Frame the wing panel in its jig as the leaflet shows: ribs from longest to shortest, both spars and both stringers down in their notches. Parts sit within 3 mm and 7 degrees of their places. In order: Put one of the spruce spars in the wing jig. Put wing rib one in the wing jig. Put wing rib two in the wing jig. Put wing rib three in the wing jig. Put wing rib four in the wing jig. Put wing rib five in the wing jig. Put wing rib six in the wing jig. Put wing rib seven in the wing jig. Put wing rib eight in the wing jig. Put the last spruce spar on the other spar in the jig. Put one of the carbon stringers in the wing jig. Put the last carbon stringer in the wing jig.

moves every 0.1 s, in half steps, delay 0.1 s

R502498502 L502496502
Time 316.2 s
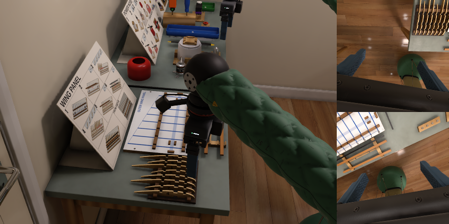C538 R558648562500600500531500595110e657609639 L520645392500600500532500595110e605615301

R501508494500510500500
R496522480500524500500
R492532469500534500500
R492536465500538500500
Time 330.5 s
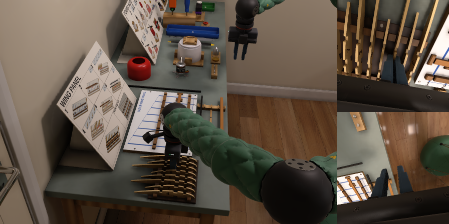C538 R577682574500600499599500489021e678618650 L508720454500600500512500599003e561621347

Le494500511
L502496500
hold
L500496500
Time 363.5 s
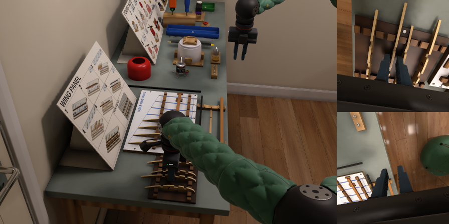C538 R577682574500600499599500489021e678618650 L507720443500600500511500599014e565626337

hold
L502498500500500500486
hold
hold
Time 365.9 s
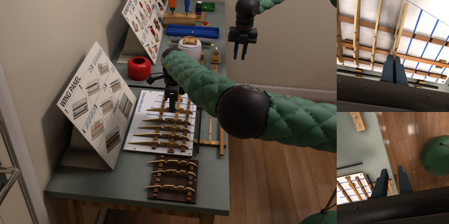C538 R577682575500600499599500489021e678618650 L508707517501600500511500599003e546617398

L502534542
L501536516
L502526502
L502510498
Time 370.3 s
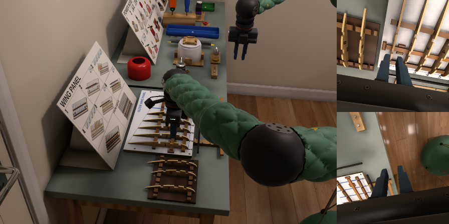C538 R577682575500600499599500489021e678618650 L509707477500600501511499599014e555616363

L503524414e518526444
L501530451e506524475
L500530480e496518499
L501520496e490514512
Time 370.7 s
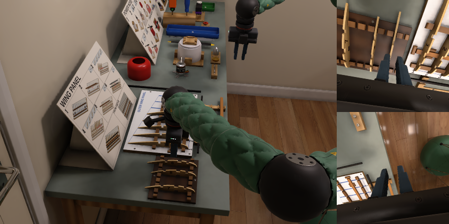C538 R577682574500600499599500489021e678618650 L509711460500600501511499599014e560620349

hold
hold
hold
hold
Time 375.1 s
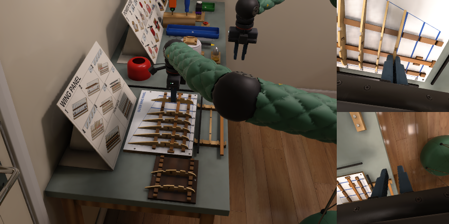C538 R577682575500600499599500489021e678618650 L509709535500600500511500599003e546619417

L500524502
L500512498
L502502498
L502496498
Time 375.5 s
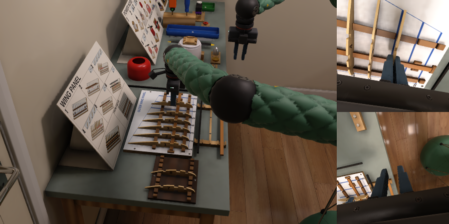C538 R577682574500600499599500489021e678618650 L509715537500600501511499599003e545623419

hold
hold
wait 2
L501496496
hold
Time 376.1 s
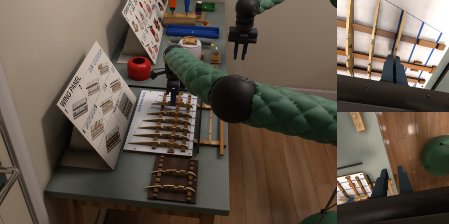C538 R577682575500600499599500489021e678618650 L509715537500600501511499599003e545623419

hold
hold
L499502496
L499508496498500500500
L500512498
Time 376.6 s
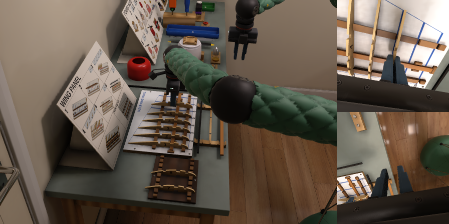C538 R577682575500600499599500489021e678618650 L509716536500600500511500599003e545623419

L502512500
L502512498
L502512498
hold
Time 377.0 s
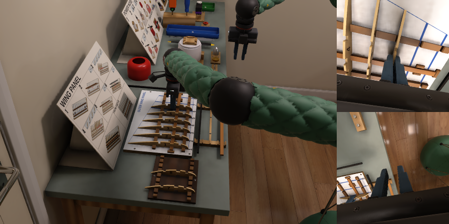C538 R577682575500600499599500489021e678618650 L509719536500600500511500599003e545625420

hold
hold
L502500498500500500511
hold
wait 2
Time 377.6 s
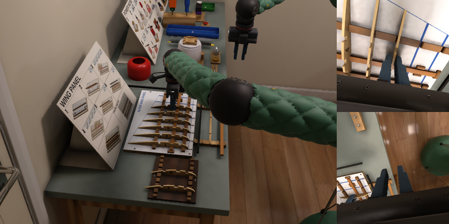C538 R577682575500600499599500489021e678618650 L509719536500600499511501599014e544626420

hold
hold
hold
L502474498e502496510
L501450494e503486506
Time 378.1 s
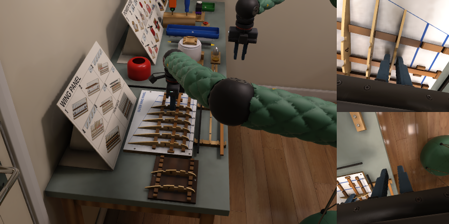C538 R577682575500600499599500489021e678618650 L509719536500600499511501599014e544626420

L499434474e505476481
L500440445e502480457
L497458417e502486431
L496480397e502494418
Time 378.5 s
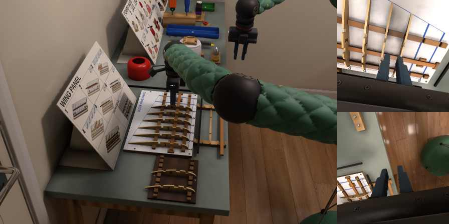C538 R577682575500600499599500489021e678618650 L509707529500600500511500599014e546619414

L496496389e503502412
L497496393e505506416
L499498392e508508417
L499498391e511510415
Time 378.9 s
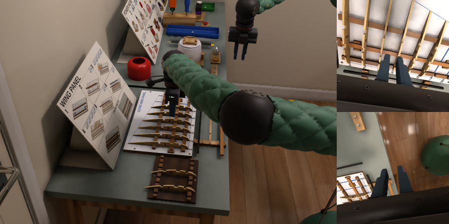C538 R577682574500600499599500489021e678618650 L508706507500600500511500599014e547616393

L497496393e515506416
L497496391e517512416
L496498389e521512415
L499500391e524512418
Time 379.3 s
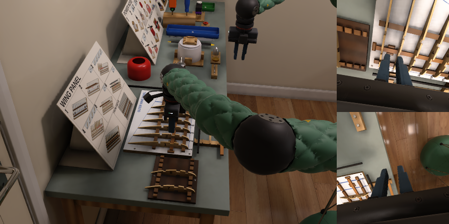C538 R577682574500600499599500489021e678618650 L507706484500600500511500599014e551616372

L499498391e526514420
L497496391e530516417
L497498391e531518423
L497498391500502500500e535518423
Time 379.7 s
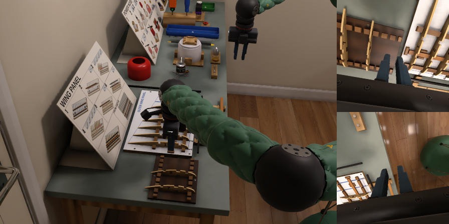C538 R577682574500600499599500489021e678618650 L506706462500600500511500599014e558618353

L497498391e538516426
L497500395
L500512411
L500522431
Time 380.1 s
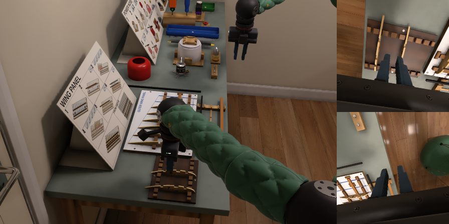C538 R577682574500600499599500489021e678618650 L506707439500600500512500599014e568621335

L499530462
L501528484
L502516498e488504514
hold
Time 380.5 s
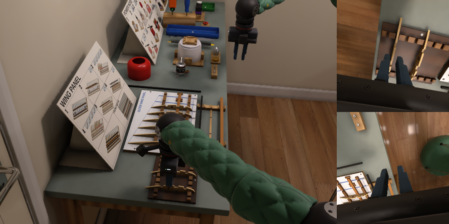C538 R577682574500600499599500489021e678618650 L505713432500600500512500599014e572625328

L502496502
hold
hold
hold
L502496502
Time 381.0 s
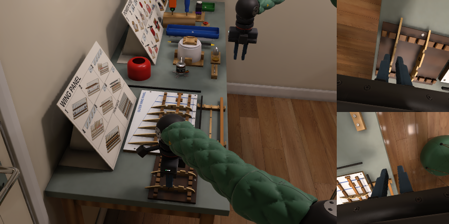C538 R577682574500600499599500489021e678618650 L505714432500600500512500599014e571625328

L503496504
hold
hold
hold
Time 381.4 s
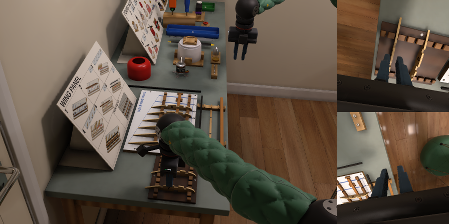C538 R577682574500600499599500489021e678618650 L505714432500600500512500599014e571625329

L504508499
L504520499500498500500
L502528500
L502524500
L502518500
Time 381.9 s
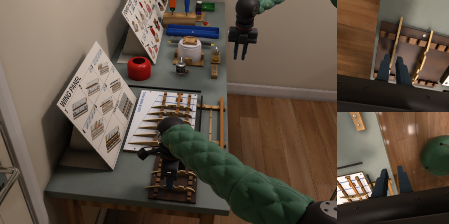C538 R577682574500600499599500489021e678618650 L506717432500600500511500599014e571626329

L502508500
hold
hold
L502498500500500500486
hold
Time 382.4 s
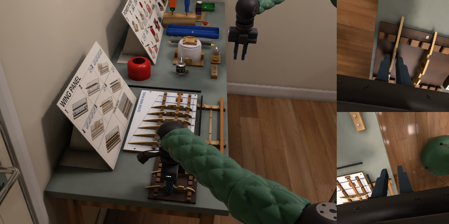C538 R577682574500600499599500489021e678618650 L506720432500600500511500599014e570628329

hold
hold
hold
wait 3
L502472500e496490509
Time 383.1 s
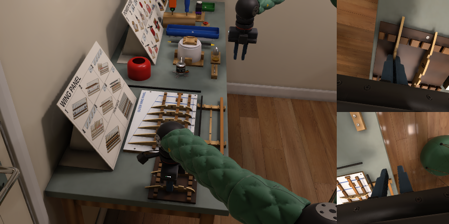C538 R577682574500600499599500489021e678618650 L506721432500600500511500599003e570628329

L503446506e497482509
L505430526e490474522
L505432552e477470543
L505454584e460472570
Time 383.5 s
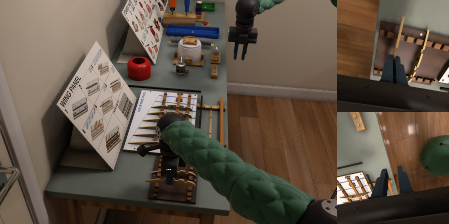C538 R577682574500600500599500489021e678618650 L506712434500600500511500599003e571624330

L507482604e449480588
L506494613e445488599
L506496615e447492601
L508496614e450498605
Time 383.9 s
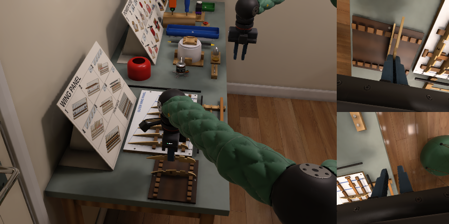C538 R577682574500600499599500489021e678618650 L506706454500600500511500599003e562619345

L506494613e454496608
L508498612e459500609
L506498615e463502608
L506496611e466506608
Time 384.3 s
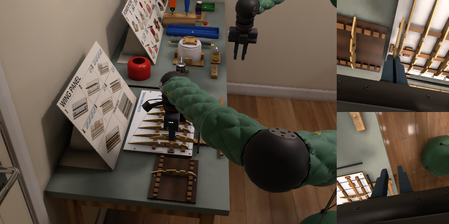C538 R577682574500600499599500489021e678618650 L507706478500600499511501599003e554616365

L506494611e471506611
L508498612e474510616
L506498613e478514616
L505496609e483516611
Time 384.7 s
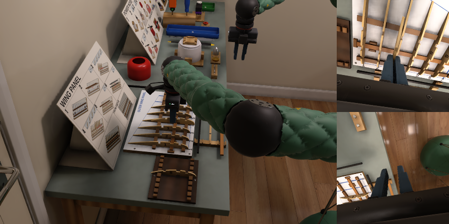C538 R577682575500600499599500489021e678618650 L508706503500600499511501599003e548616387

L505496609e488518614
L505498609e492522615
L506496611e497522616
L506500603e499528610
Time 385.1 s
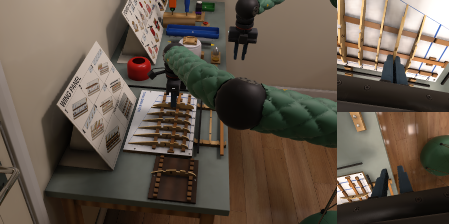C538 R577682575500600499599500489021e678618650 L509706526500600499511501599003e546617409

L507508594e502532603
L504524568e502538579
L503534540e500540555
L500534512e497538531
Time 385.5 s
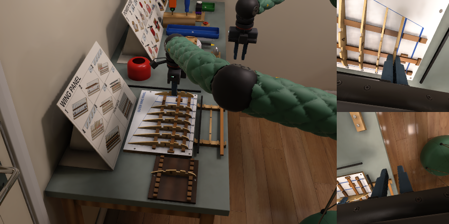C538 R577682575500600499599500489021e678618650 L510709546500600499512501599003e546621428

L502526502e498530521
L502510498
hold
hold
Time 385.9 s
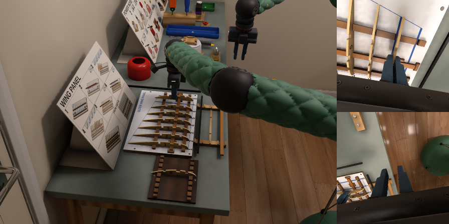C538 R577682574500600499599500489021e678618650 L510715548500600500511500599003e546624431

hold
hold
hold
L501496496
L501496494
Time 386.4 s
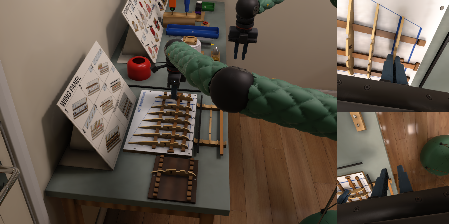C538 R577682575500600499599500489021e678618650 L510715548500600500511500599003e546624431

hold
hold
hold
L502502498
L502508498502500500500
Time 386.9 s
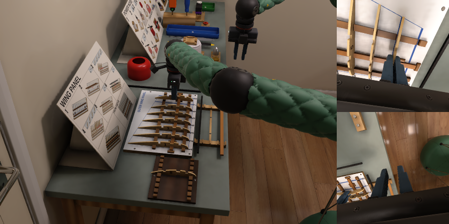C538 R577682575500600499599500489021e678618650 L510715548500600500511500599003e546624430

L502512498
L502514498
L502512498
L502508500
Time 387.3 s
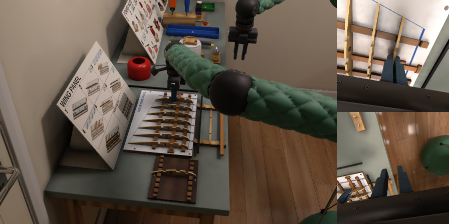C538 R577682575500600499599500489021e678618650 L510718548500600501511499599003e545626430

L502502500
hold
L502498498
hold
L502498498500500500511
hold
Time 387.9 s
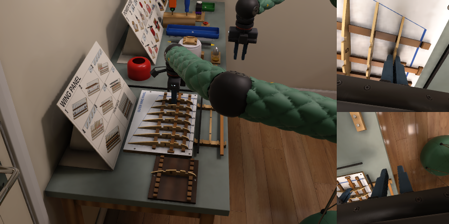C538 R577682575500600499599500489021e678618650 L510719548500600501511499599003e545627430

hold
hold
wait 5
L502496500
hold
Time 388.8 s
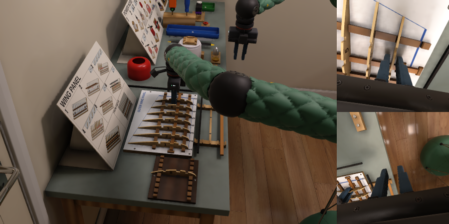C538 R577682575500600499599500489021e678618650 L510719548500600500511500599014e545627430

hold
hold
L502474498
L501448492e505484503
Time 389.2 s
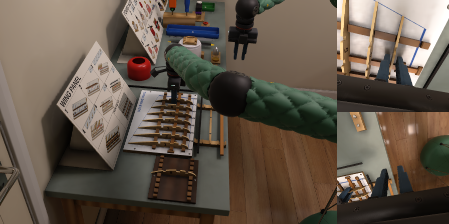C538 R577682575500600499599500489021e678618650 L510719548500600500511500599014e545627431

L500434467e502474479
L501438437e499474451
L498460409e497482425
L497484391e495496414
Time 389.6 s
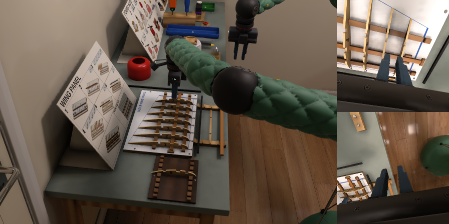C538 R577682575500600499599500489021e678618650 L510707539500600501511499599014e546620423

L498498387e496502411
L497498383e500502409
L498496389e504504410
L498498387e508508407
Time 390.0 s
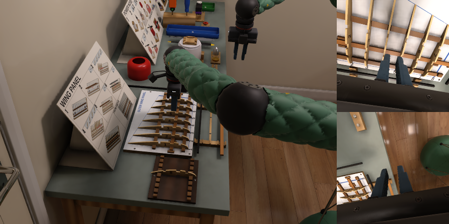C538 R577682574500600499599500489021e678618650 L509706516500600501511499599014e546616401

L500500384e512508406
L498498385e514508410
L498496387e518510409
L498498385e522512409
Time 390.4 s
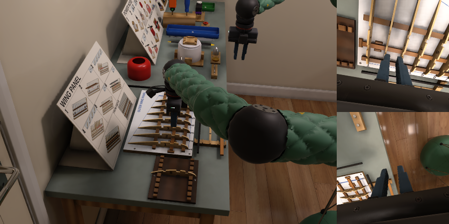C538 R577682574500600499599500489021e678618650 L509707492500600501511499599014e550616379

L497500383e525514412
L497498383e529514412
L500498388e530516417
L498502387e532520419
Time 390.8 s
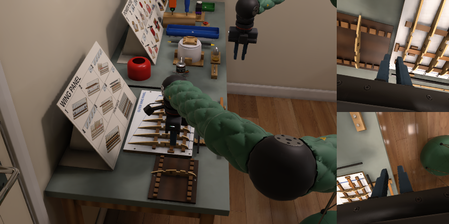C538 R577682574500600499599500489021e678618650 L508707468500600501511499599014e556617358

L499510405e527520436
L498522421
L500530453
L501530482
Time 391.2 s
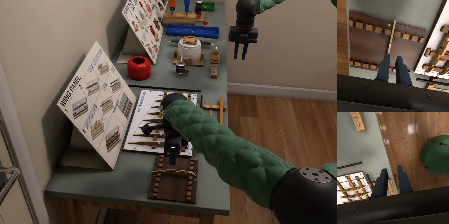C538 R577682574500600499599500489021e678618650 L508710450500600501511499599014e564620341

L501518496
hold
hold
hold
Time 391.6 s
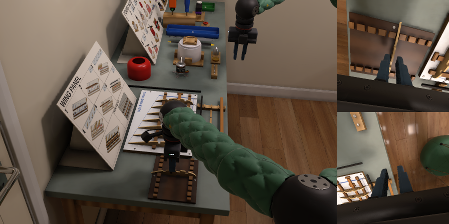C538 R577682574500600499599500489021e678618650 L508714448500600500511500599014e564623340

hold
hold
L502498502
hold
hold
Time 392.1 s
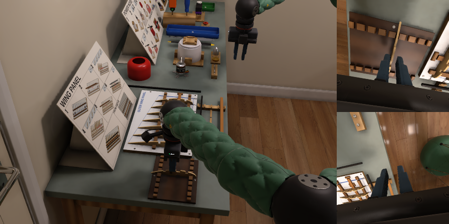C538 R577682574500600499599500489021e678618650 L508714449500600500511500599014e564623340

hold
L500508500
L500520500
L500526500
L500522500500502502500e489508516
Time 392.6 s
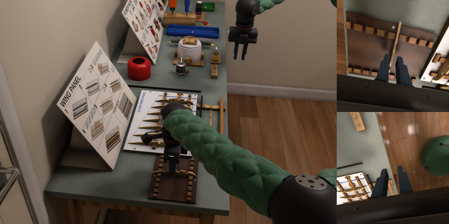C538 R577682574500600499599500489021e678618650 L508717449500600500511500599014e563624341

L502514500
L502506500
hold
L502500500
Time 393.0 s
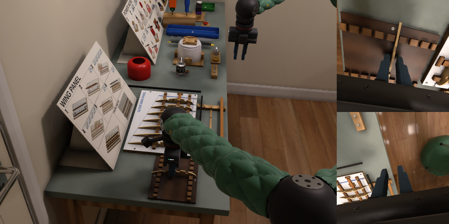C538 R577682574500600499599500489021e678618650 L508720449500600500512500599014e563624341

L502498500500498500486
hold
L502496500500500500500
hold
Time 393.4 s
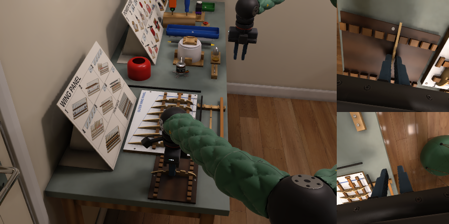C538 R577682574500600499599500489021e678618650 L508721449500600500511500599003e563625341

hold
hold
L502474500
L503450504
L502430524
